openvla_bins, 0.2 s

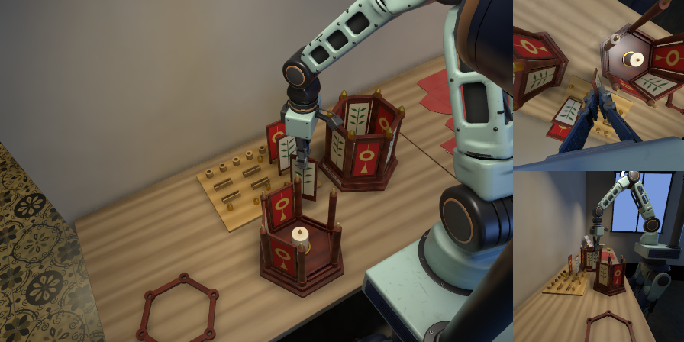R 121 -28 1009, 9 66 75, -35 72 -59, 5. Base. Camera 984, -10 -66 -75

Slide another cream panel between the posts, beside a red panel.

146 147 116 130 144 146 0 128 128 128
